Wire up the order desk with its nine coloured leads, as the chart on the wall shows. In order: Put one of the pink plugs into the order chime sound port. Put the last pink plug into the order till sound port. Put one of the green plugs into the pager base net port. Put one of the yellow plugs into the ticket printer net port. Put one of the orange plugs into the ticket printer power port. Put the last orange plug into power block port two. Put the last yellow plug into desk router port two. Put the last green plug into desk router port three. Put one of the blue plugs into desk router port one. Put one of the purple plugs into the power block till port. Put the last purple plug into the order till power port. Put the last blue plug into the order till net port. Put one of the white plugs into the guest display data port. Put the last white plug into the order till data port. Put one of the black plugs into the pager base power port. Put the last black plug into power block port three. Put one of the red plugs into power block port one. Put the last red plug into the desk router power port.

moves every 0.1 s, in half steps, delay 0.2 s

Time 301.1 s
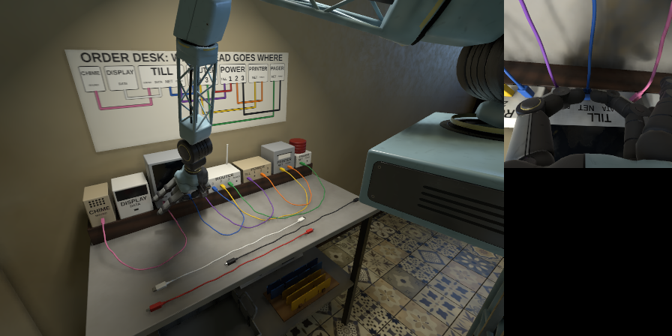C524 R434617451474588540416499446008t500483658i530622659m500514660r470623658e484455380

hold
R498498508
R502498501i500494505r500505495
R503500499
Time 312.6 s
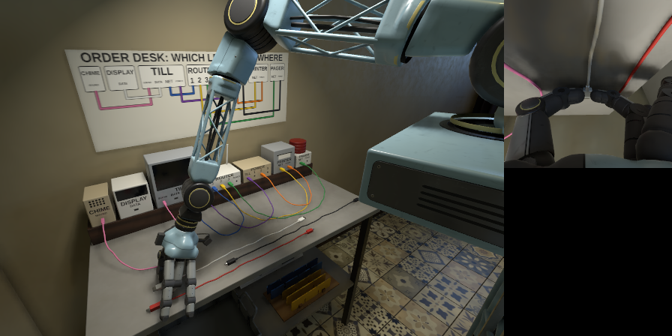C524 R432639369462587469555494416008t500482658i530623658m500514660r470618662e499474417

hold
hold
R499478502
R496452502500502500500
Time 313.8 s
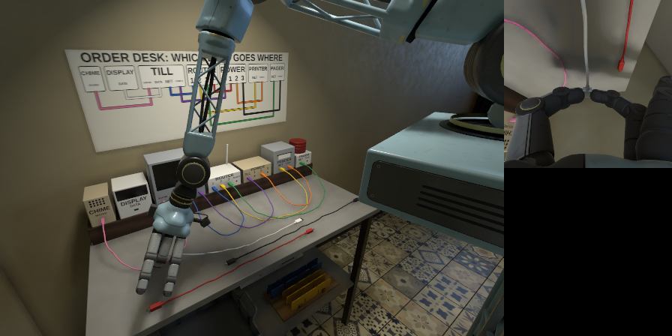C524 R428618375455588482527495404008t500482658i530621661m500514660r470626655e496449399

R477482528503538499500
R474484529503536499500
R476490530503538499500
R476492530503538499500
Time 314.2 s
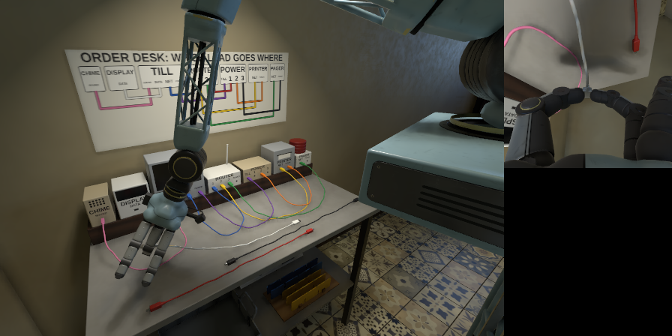C524 R423613381452588496500495400008t500482658i530621661m500514660r470626655e492442385

R474494529503538499500
R475496532503538499500
R477500533503536499500
R475500532503536499500
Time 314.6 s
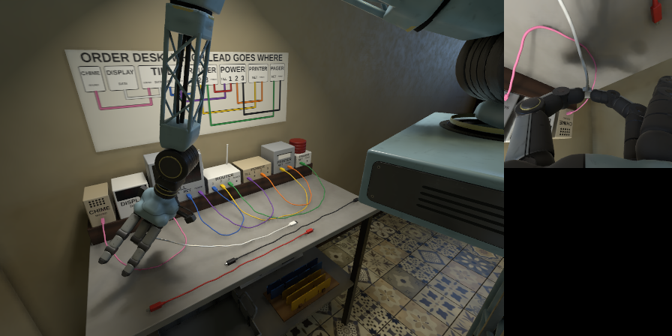C524 R418611388453588509473496404008t500482658i530621661m500514660r470626655e488441372

R475502532503538499500
R472504532503538499500
R470504536501538498500
R471508539502538497500
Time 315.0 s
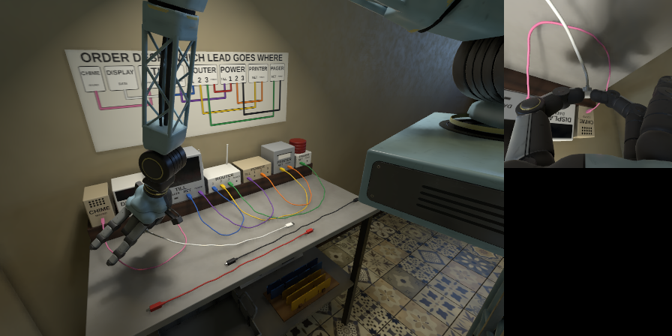C524 R413611395458588522448496415008t500482658i530621661m500514660r470626655e483444358

R468510544504538498500
R465514545503536499500
R462518550503528499500
R464524555503520499500
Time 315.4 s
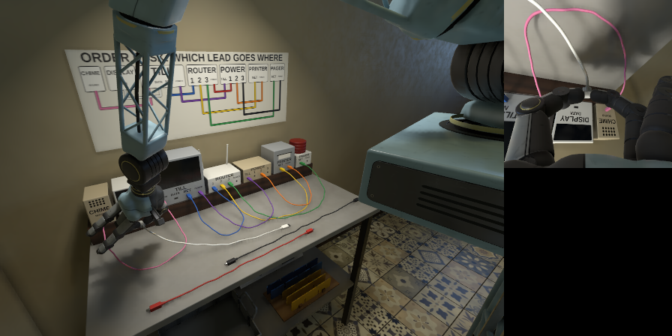C524 R407612404467588533426497433008t500482658i530621661m500514660r470626655e478453342

R470524548503512499500
R479520536
R491512520
R498504508
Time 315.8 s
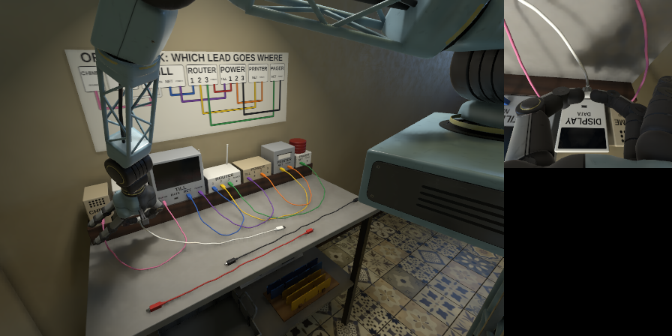C524 R399617414473588539416499446008t500482658i530621661m500514660r470626655e473467337

hold
hold
R497496510
R492492518499500502500
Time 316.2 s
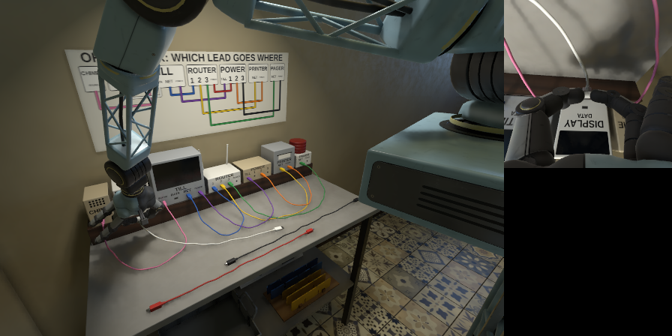C524 R398618417473588539416499446008t500482658i530621661m500514660r470626655e473470339

R488492525
R486492529
R487494527
R488498521
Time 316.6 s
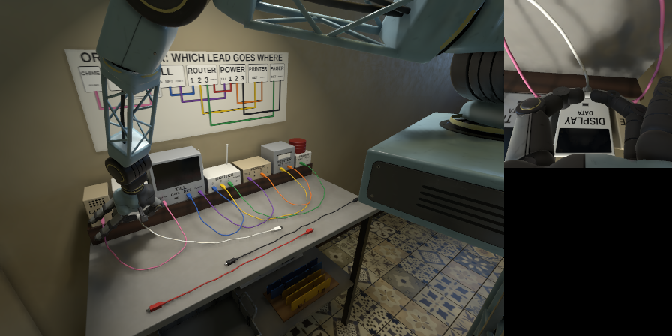C524 R396617420473588539416498446008t500482658i530621661m500514660r470626655e473470342

R495500513
R498500508499498502500
R498498503
R497498505500500500500
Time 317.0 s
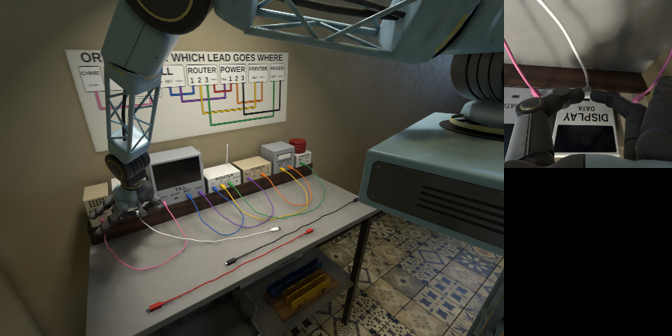C524 R394617425473588539416498446008t500482658i530621661m500514660r470626655e472471345

hold
hold
hold
hold
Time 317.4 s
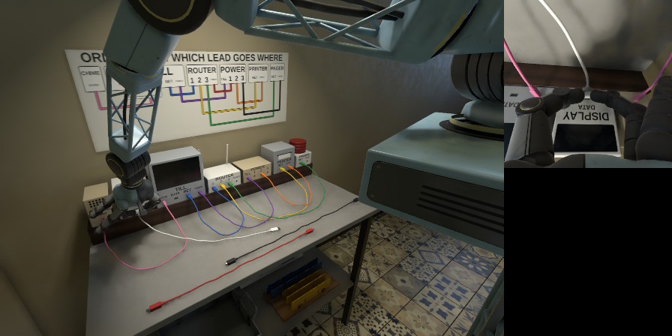C524 R393616425472588539416498445008t500482658i530621661m500514660r470626655e472471347

hold
R499500502
R498500503
R500500504
hold
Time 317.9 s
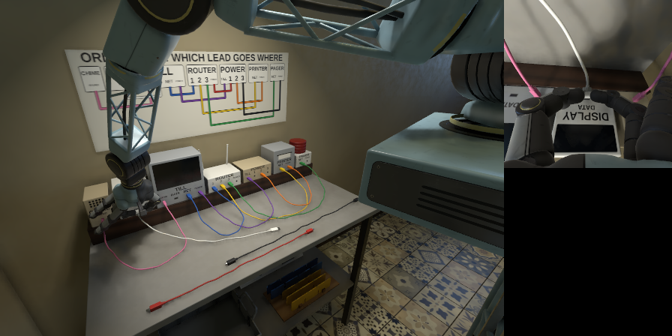C524 R393616426472588539416498445008t500482658i530621661m500514660r470626655e472471347

hold
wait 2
R499500502
R498500503
hold
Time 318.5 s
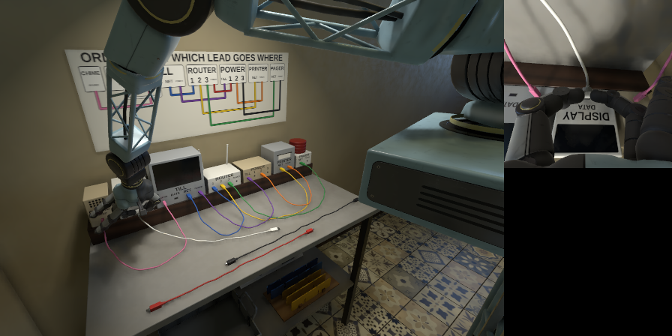C524 R393616426472588539416498445008t500482658i530621661m500514660r470626655e472472347

hold
hold
R498500503
R497500505
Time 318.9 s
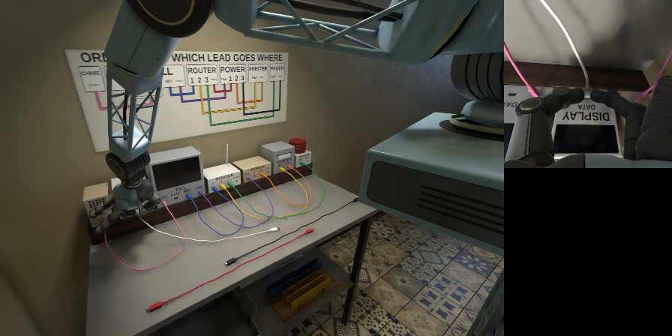C524 R393617426472588539416498445008t500482658i530621661m500513660r470626655e472472348

hold
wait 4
R499498502
R499496502
R500500504
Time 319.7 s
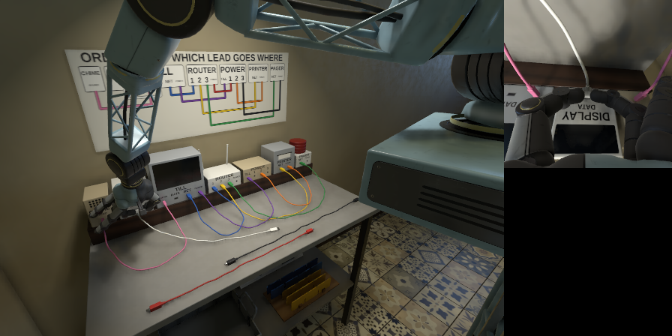C524 R392617427472588539416498445008t500482658i530621661m500514660r470626655e472472348

R500502504
R501500503
hold
hold
R492498514
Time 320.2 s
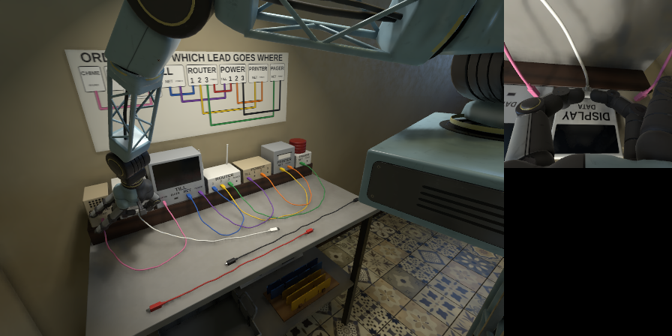C524 R392617427472588539416498445008t500482658i530621661m500514660r470626655e472472348

R485498526
R486496524
R490498517i500504497
Rr500499501
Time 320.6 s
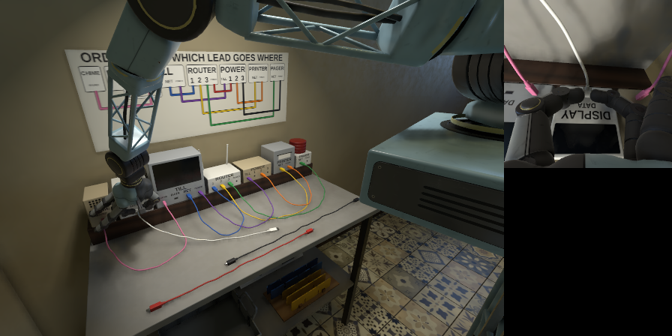C524 R391617428473588538417498445008t500482658i530621660m500514660r470627655e472473349

Rr500500499
R493498517i500500501r500501498
R492498514t500513492m500480488
R494498510t500504498i500499501m500493497r500502499
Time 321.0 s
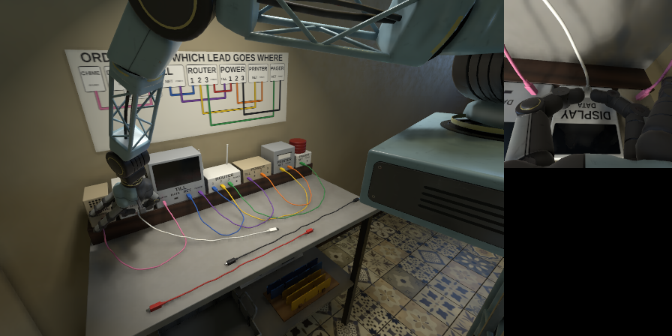C524 R391617428472588538417498444008t500482658i530624658m500514660r470627655e472473350

R496498507t500499500m500499500
R500498504i500502498m500501500
R503496499t500498500r500498502
R507488492m500501499r500499501
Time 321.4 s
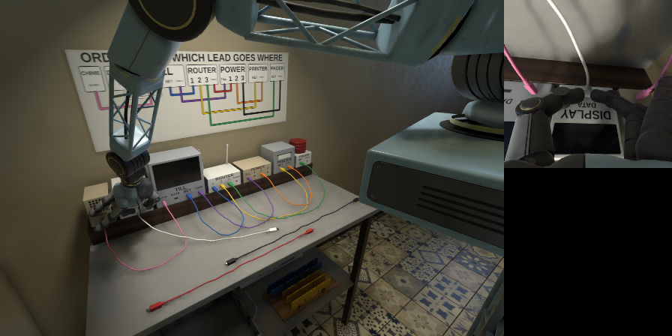C524 R391617429472588538417498444009t500482658i530622659m500514660r470628654e472473350

R514476480t500496500i500503497m500503499
R530462455t500495500i500504496m500507499r500499501
R551458439498508499500t500497500m500505500r500499501
R573466449498520499500i500505496r500498501
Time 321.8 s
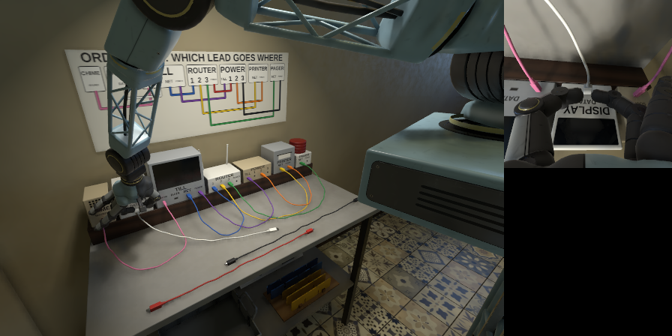C524 R393613426472588539417498445014t500479658i530621660m500516660r470627655e473470348

R588482474500530500500i500503497r500499501
R589492493500536500500i500503497r500499501
R585496500500538500500
R577498503501538498500
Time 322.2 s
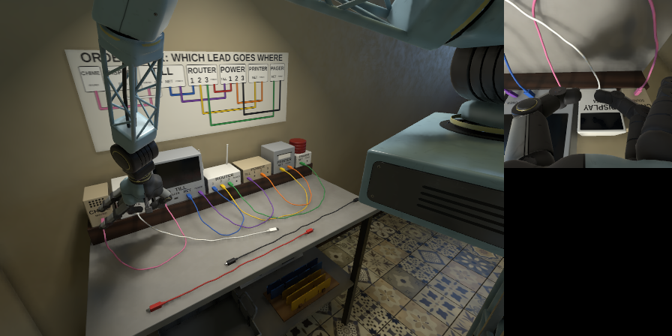C524 R409607417477588542409497458020t500477658i530624658m500520660r470625656e476458336

R571500504501538498500
R567502504499536497500e500524444
R563502506500536500500
R561502507500538500500
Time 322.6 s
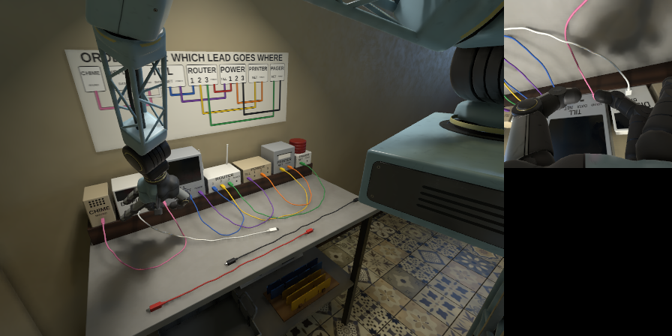C524 R425607418489588546401496484020t500477658i530625657m500520660r470625657e477459324

R559502506501538498500
R559502506501536498500
R558502508500536500500
R557502509500536500500
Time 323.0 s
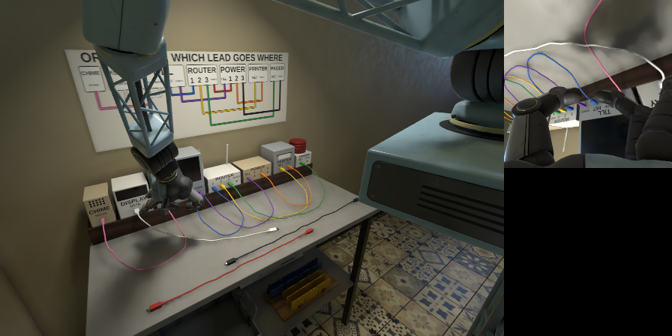C524 R439607419502588547401496512020t500477658i530625657m500520660r470625657e477463315

R557504509501536498500
R556502507501536498500
R556500507500536500500
R559502510500538500500e495528493
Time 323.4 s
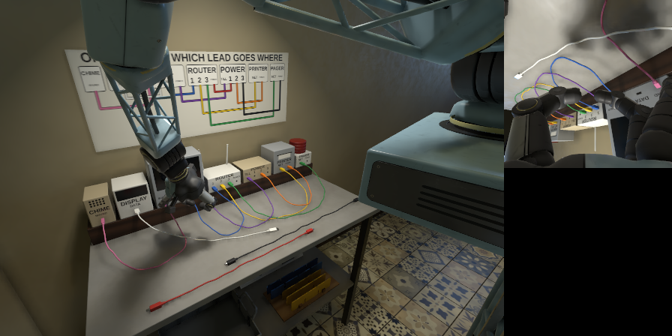C524 R451608420514588545407495537020t500477658i530625657m500520660r470625657e476468311

R558502512500538500500
R557504509500536500500
R559504510500536500500
R563504511501536498500
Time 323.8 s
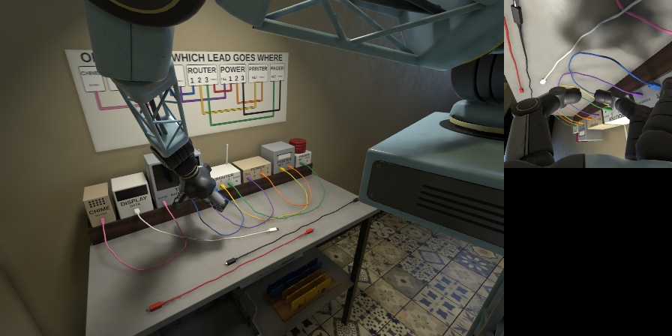C524 R463608422525588540421494561020t500477658i530625657m500520660r470625657e475473310

R563504511501536498500
R566506510500536500500e493516521
R571508513498536499500e491516527
R575510513498536499500
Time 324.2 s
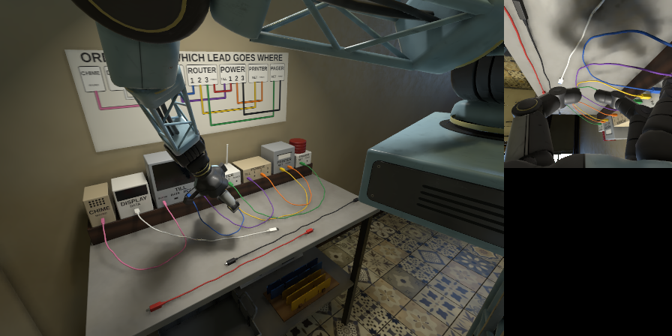C524 R477609424535588533440494580020t500477658i530625657m500520660r470625657e474476313

R580514513500536500500
R589520514500536500500
R592526516500530500500e491520548
R586536515501518498500e492522542
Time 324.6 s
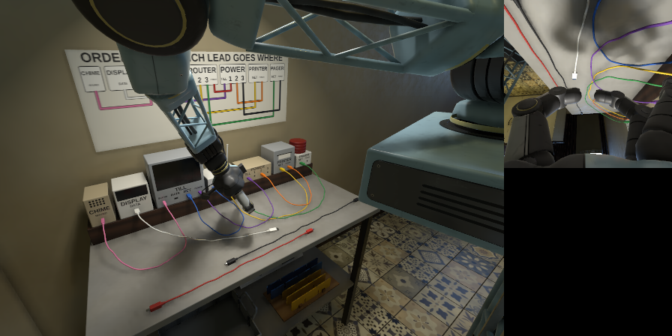C524 R493612426542588522464494593020t500477658i530625657m500520660r470625657e472478320

R570542510e494520535
R545542505e495520529
R524536502e496522519
R507522500e498514508
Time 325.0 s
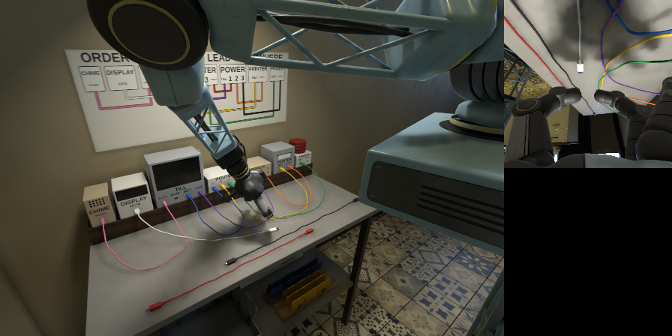C524 R510619429545587518474494596020t500477658i530625657m500520660r470625657e471482329

Re500504504
hold
hold
R502512497
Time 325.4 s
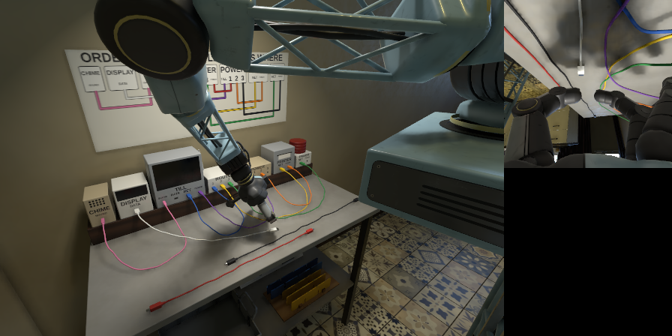C524 R511623429545587518474494596020t500477658i530625657m500520660r470625657e470485332

R503526490e498520499
R502536488e498528496
R501538487e498530499
R501542489e498530503
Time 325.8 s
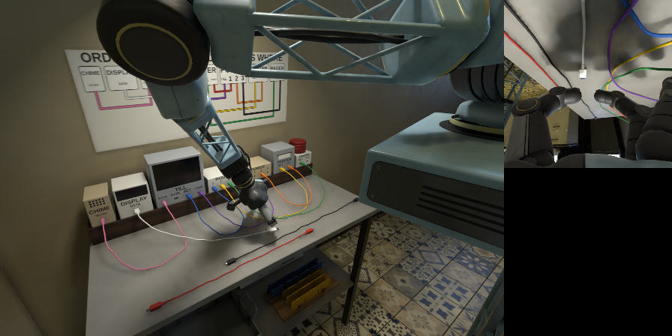C524 R512627427545587518474494596020t500477658i530625657m500520660r470625657e470486332

R501542494e498528503
R501536498e499526511
R501528498e499520506
R500520500e497516505
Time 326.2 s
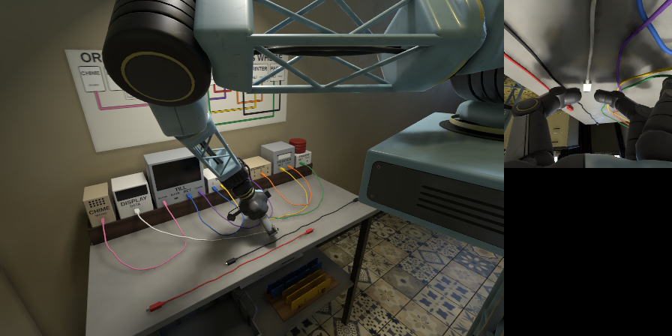C524 R512636426545587518474494596020t500477658i530625657m500520660r470625657e470493331

R500514500
hold
hold
hold
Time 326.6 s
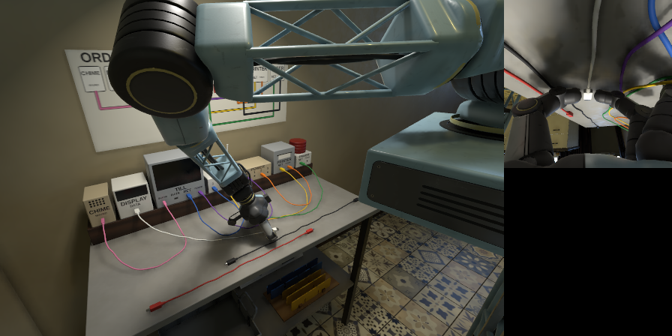C524 R512639426545587518474494596020t500477658i530625656m500520660r470625657e469497332

R500500500498498499500t500502500m500499500
R500498500t500505500m500495500
hold
R500500500500498500500t500504500m500495500
Rt500503500m500495500
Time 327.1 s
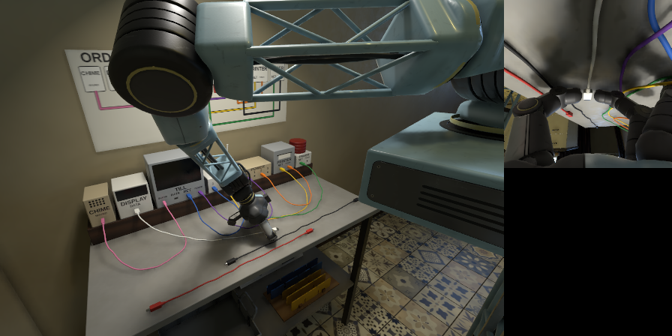C524 R512639426545587518473494596017t500479658i530625656m500519660r470625657e469497333

Rt500500501m500500501
R503500499t500502499i500497503m500495498r500498502
R503500499i500495504m500494497r500496504
Rt500503498i500494505r500495504
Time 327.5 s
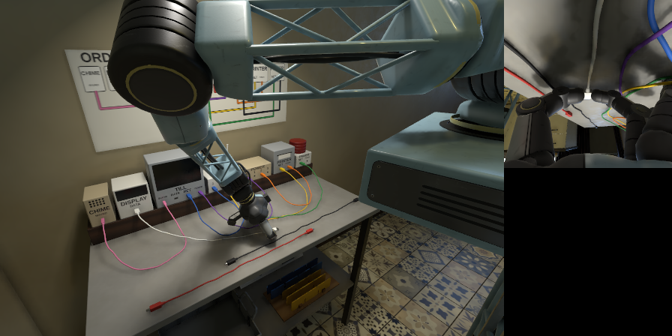C524 R512639426545587518472494596010t500482658i530625656m500515660r470625657e469496332

Rr500498502
Ri500495504r500499501
Rt500504498i500494505m500494497
Ri500494505m500493497r500500499
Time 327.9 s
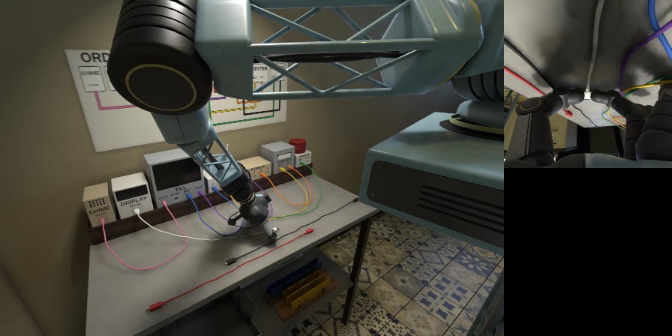C524 R512639426545587518472494596009t500482658i530622659m500514660r470618663e469496332

hold
Rt500505497i500492506m500491496r500499501
Rt500506497m500490495r500495504
hold
